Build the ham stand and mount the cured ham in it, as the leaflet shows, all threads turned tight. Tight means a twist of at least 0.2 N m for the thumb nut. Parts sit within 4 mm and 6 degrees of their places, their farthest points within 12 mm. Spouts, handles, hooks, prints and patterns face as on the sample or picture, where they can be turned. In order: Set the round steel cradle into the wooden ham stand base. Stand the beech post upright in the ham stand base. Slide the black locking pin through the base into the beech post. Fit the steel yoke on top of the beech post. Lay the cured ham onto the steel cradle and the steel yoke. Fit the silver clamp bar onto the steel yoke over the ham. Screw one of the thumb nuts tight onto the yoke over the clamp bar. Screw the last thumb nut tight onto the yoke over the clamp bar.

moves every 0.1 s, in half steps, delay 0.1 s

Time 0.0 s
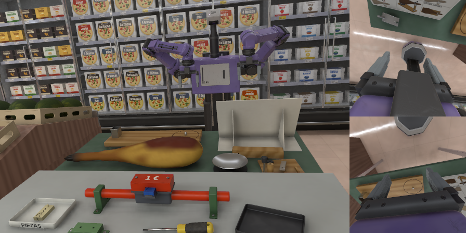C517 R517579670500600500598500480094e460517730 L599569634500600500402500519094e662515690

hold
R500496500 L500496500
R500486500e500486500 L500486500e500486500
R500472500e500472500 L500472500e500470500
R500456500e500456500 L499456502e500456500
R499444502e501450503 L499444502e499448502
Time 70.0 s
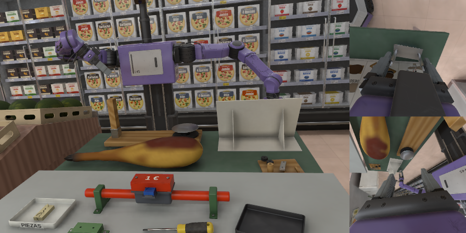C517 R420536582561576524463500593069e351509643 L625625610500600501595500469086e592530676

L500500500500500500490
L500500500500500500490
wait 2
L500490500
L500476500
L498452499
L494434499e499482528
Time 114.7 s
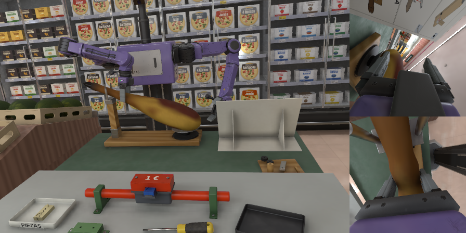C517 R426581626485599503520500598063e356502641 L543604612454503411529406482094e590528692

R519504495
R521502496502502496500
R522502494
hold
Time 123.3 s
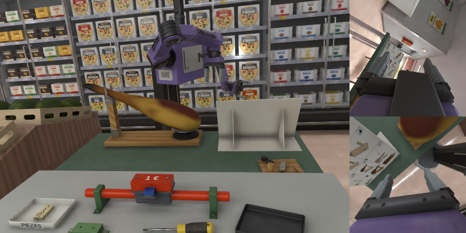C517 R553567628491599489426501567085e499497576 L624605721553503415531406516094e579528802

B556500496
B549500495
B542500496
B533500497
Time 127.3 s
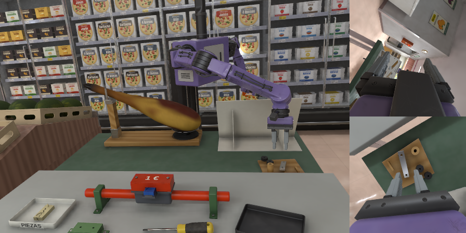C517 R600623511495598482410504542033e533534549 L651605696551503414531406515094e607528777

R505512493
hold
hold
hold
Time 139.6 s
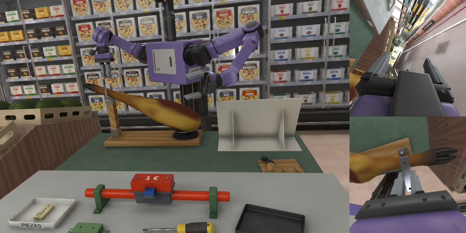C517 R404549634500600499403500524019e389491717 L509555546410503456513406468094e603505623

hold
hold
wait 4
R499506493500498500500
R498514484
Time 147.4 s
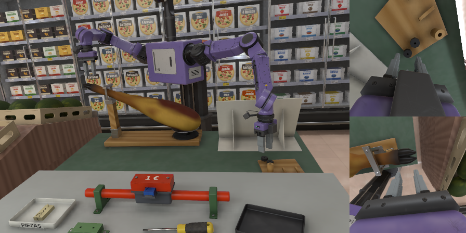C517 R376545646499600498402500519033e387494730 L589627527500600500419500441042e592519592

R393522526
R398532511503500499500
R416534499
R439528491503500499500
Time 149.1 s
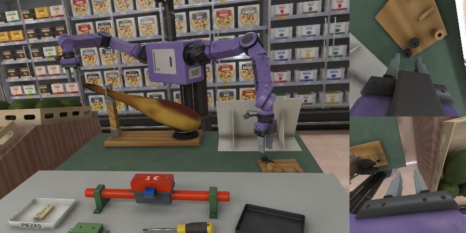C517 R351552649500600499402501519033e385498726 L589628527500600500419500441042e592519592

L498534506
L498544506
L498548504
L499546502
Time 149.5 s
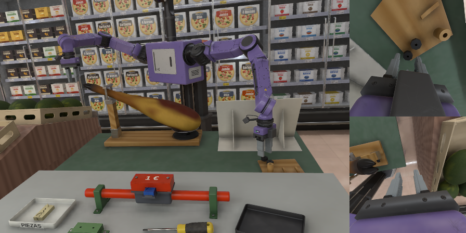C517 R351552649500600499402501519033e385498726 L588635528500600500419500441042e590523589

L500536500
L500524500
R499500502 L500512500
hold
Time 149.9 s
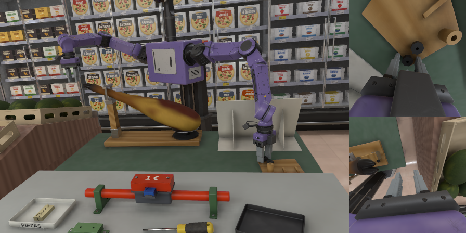C517 R351552649500600499402501519033e385498726 L588640528500600500419500441042e589526588

hold
L500500500498500499460
L500500500500500500460
L500500500500500500467
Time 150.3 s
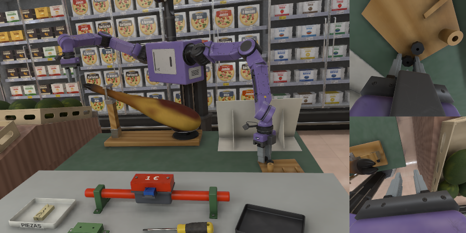C517 R351552649500600499402501519033e385498727 L588640528500600500419500441027e589526588

hold
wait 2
L500488500
L497476501
L493456501
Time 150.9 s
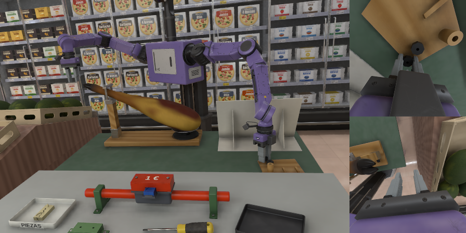C517 R351552649500600499402501519033e385498727 L588639528500600500419500441026e590525588

L484442506500504500500
L458436512500512500500
L429442520500522500500
L402448526500530500500e505464515
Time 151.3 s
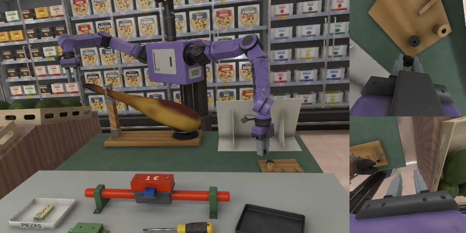C517 R351552649500600499402500519033e385498727 L585631529500600499418500443026e592520591

L388452528500534500500
L383454531502536501500
L383452531501536503500
L384452533501538503500
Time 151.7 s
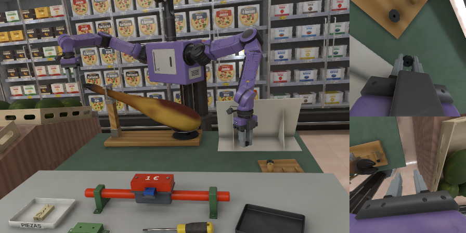C517 R351552649500600499402501519033e385498727 L564621534500600499407500463026e592514594

L386450534500538500500
L386450534500536500500
L385448536502536501500
L387448537502536501500
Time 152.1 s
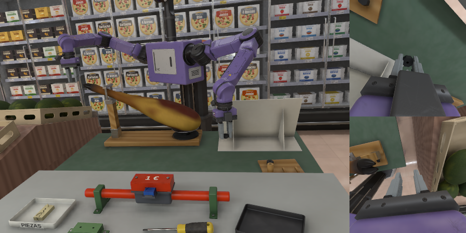C517 R351552649500600499402500519033e385498727 L546613539500600499401500483026e592513594

L388446539502536501500
L390446540500534500500
L391446541500534500500
L391446543500532500500
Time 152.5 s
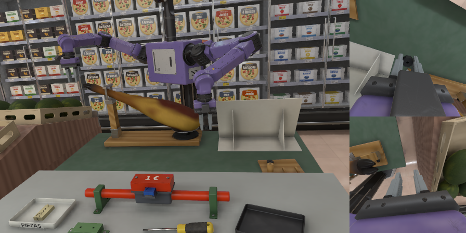C517 R351552649500600499402500519033e385498727 L525603546500600500400500505026e590517590

L392444545502530501500
L393444548502528501500
L394444550502526501500
L393446552500526500500e429556446
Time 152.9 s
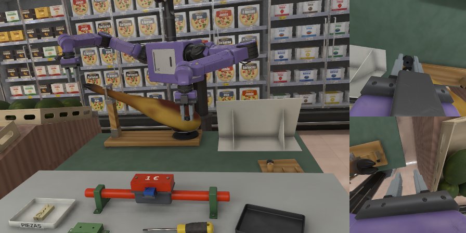C517 R351552649500600499402500519033e385498727 L506593554500600500403500524026e584527583

L394446555500524500500
L396446556500522500500
L397448558500518500500
L396450560499516502500
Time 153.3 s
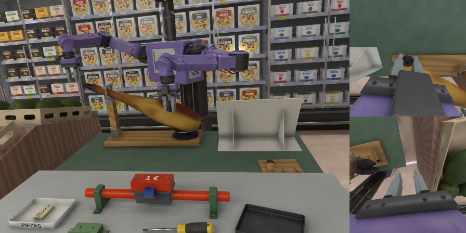C517 R351552649500600499402500519033e385498727 L484582565500600500408500540026e565537571

L397452563499514502500
L396452565500512500500e382502471
L398452565500512500500e380494480
L398454565500510500500e377488489
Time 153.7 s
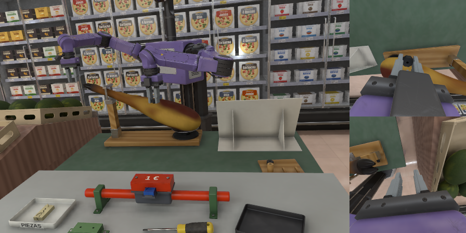C517 R351552649500600499402500519033e385498727 L468574574500600500412500547026e550538566

L398454565499508502500e379478499
L398456567501506503500e379470507
L399456570501506503500e384470516
L399458570502506501500e385468525
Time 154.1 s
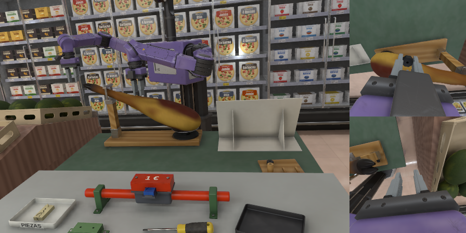C517 R351552649500600499402500519033e385498727 L447565588500600500414500552026e522533566

L399460570e386468534
Re502502501 L397462569499502502500e390468544
L397462569499502502500e392468554
L399462570e397466563
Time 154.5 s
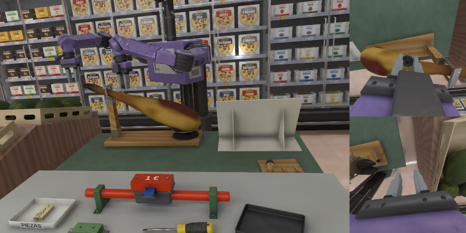C517 R351552649500600499402500519033e385498727 L431559599501600500416500554026e506528571

L399462570501502503500e400468573
L399462570e405470581
L402466567e416474586
L421474553e430478579
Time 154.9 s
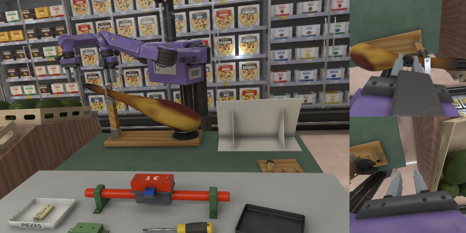C517 R351552649500600499402500519033e385498726 L413552611501600500416501555026e487522584

L445482537e453486558
L471492518
L489496506
hold
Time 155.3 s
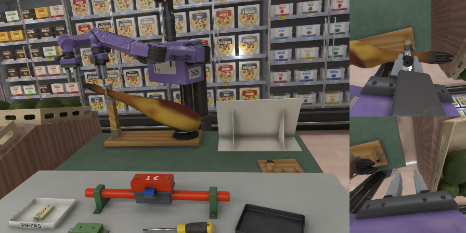C517 R351552650500600499402501519033e385498726 L401548620500600500416500555026e477518596

hold
hold
hold
hold
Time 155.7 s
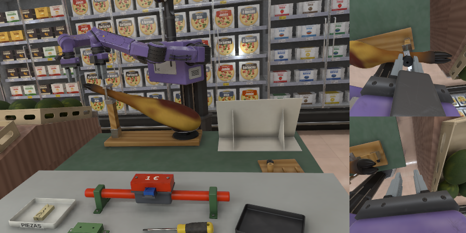C517 R351552649500600499402500519033e385498726 L401548619499600500416499555026e477519596

L501498498
hold
hold
hold
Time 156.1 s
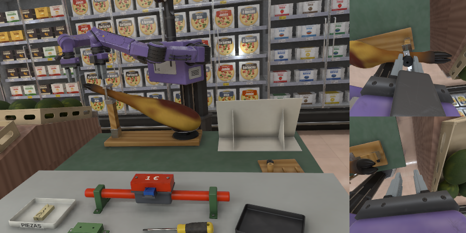C517 R351552649500600499402501519033e385498727 L401548619499600500416499555026e477518596

L503506503
L505514504
L508528508
L509536508
L508538508e499526493
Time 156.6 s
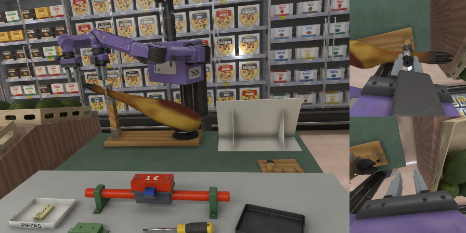C517 R351552649500600499402501519033e385498727 L401550620499600500416499555026e478520595

L505532504499500497500e499522497
L502524501e501518498
L500516500
hold
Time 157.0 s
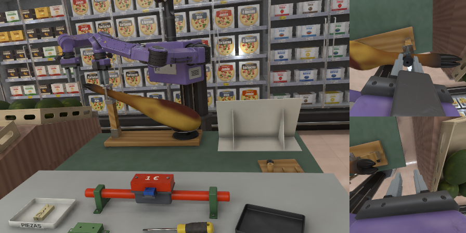C517 R351552649500600499402501519033e385498727 L402556621500600500416501555026e478524594

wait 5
L502500501
hold
hold
L503500499500510500500
L503500499500526500500
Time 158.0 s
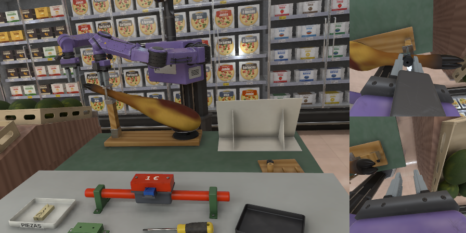C517 R351552649500600499402501519033e385498727 L402557621500600500416501555026e478524594

L503498499500564500500
L502498501500600500500
L502498501500624500500
L502500501500632500500e499508502
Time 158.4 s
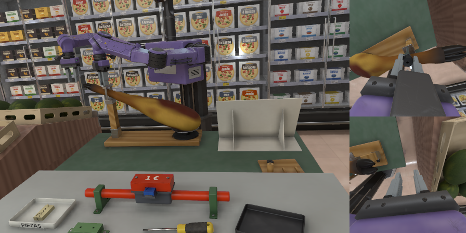C517 R351552649500600499402501519033e385498727 L402557621500600500439500579026e478526594

L502500501500634500500e500502500
L503500499500634500500e504492495
L503500499500634500500
L503500499500634500500e500504500
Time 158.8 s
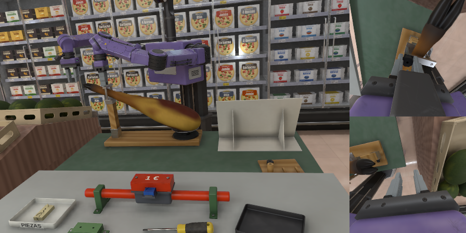C517 R351552649500600499402501519033e385498726 L402557621500600500527500596026e478527594

L503500499500634500500e500504500
L503500499500634500500e499500502
L503500499500634500500e499500502
L503500499500634500500e500496500
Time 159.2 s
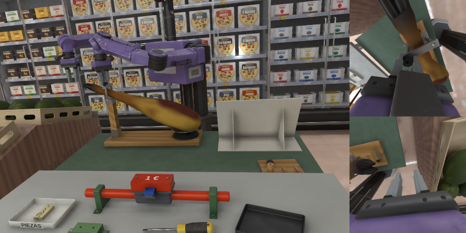C517 R351552649500600499402501519033e385498727 L402557621500600501589500545026e478528594

L503500499500634500500
Re500502500 L503498499500634500500e500500500
L503500499500634500500e500496500
L501500498499634502500e501494498
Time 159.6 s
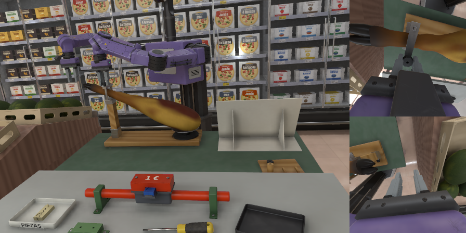C517 R351552649500600499402501519033e385498727 L402557621500600501597500474026e478528594

L501500498499634502500e501496498
L502500501500634500500e503498499
L500498500500634500500e502502501
L500498500500634500500e499500502
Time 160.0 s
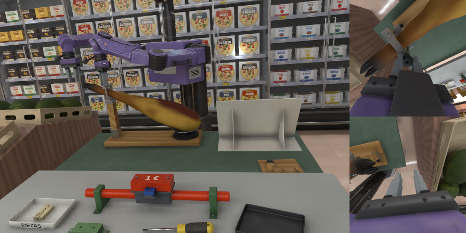C517 R351552649500600499402501519033e385498727 L402557621501600500536500407026e478527594

L500498500500634500500e499500502
L500498500499634502500e500504500
L502498501501634503500
L502498501501628503500
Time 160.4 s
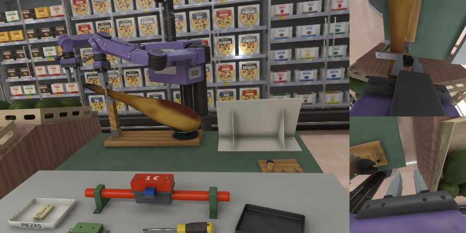C517 R351552649500600499402501519033e385498727 L402557621501600500455501411026e477528595

L500498500499598502500
L500498500499562502500
L500498500499528502500
hold
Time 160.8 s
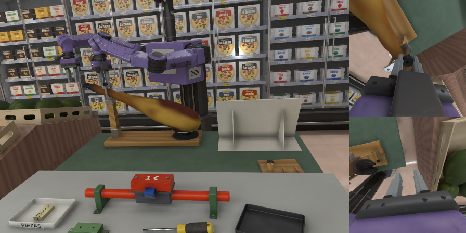C517 R351552649500600499402501519033e385498727 L402557621501600500416501446026e477531596

hold
hold
L500498500499500502511
hold
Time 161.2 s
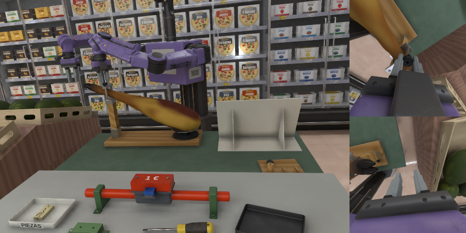C517 R351552649500600499402501519033e385498727 L402557621501600500413501450029e476531596

hold
hold
L500500500499486502500e500504500
L500500500500460500500
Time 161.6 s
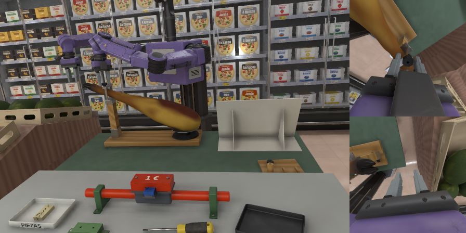C517 R351552649500600499402501519033e385498727 L402557621501600500414500450037e476531596

L502500501500426500500
L503500499500396500500e510470487
L501498498500376500500
L501498498500368500500e511460489
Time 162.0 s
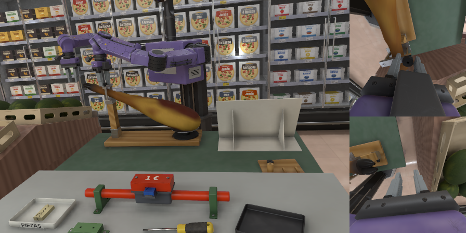C517 R351552649500600499402501519033e385498727 L402557621501600500455500411037e478527594

L500498500500366500500
L500500500499366502500e509460493
L500500500499366502500
L500500500500366500500
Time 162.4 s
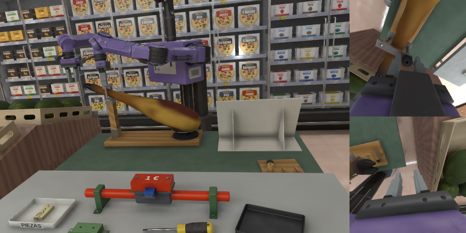C517 R351552649500600499402501519033e385498727 L402557621500600500537500407037e480519593

L500498500500368500500e507456503
L500498500500368500500
L502498501500366500500e509462504
L500498500500366500500
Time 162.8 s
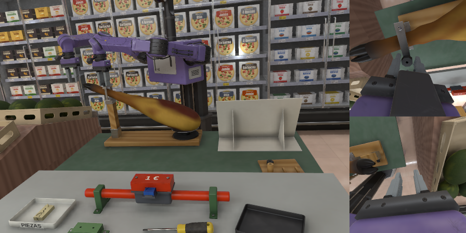C517 R351552649500600499402501519033e385498727 L402557621500600500593500464037e481511593

L502500501500366500500
L500500500500366500500e510458513
L500500500500366500500
L500500500500366500500e506464518
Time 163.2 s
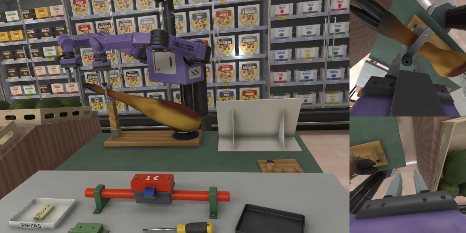C517 R351552649500600499402501519033e385498727 L402557621500600500589500545037e482503596

L500498500500366500500
L502498501500368500500
L500498500500368500500e507460525
L500500500500366500500
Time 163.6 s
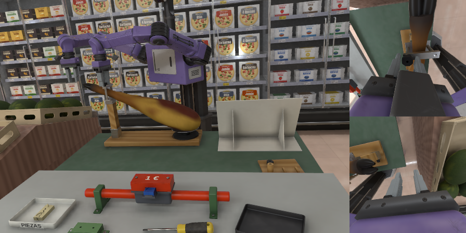C517 R351552649500600499402501519033e385498727 L402557621500600500536500593037e483497599

L500500500500366500500e505466530
L501500498500366500500
L502500501500366500500e503470534
L500498500500366500500
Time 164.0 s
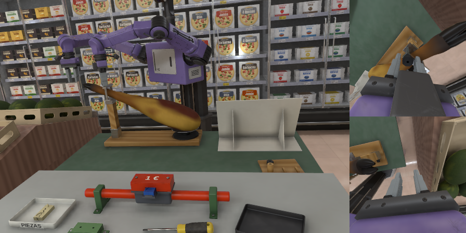C517 R351552649500600499402501519033e385498727 L402557621500600500455500590037e484491605

L502498501500376500500
L501498498500396500500
L500500500500426500500e500488520
L500500500500460500500
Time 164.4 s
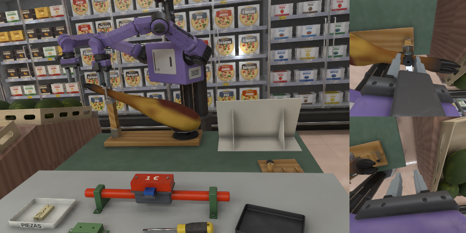C517 R351552649500600499402501519033e385498727 L402557621500600500405500532037e484485612

hold
hold
L500500500500502500483
hold
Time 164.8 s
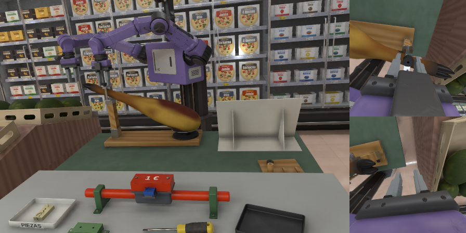C517 R351552649500600499402501519033e385498727 L402557621500600500403500526037e484485612

hold
hold
L502500501500506500500
L502500501500518500490
L502500501500546500500
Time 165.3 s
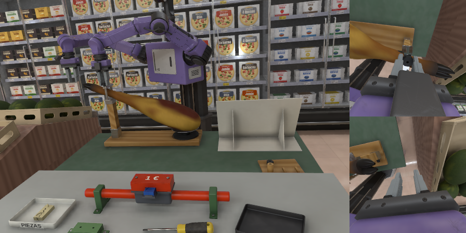C517 R351552649500600499402501519033e385498727 L402557621500600500404501528027e484485612

L502500501500584500500
L502500501500616500500e501524461
L503500499500630500500
L503500499502634501500
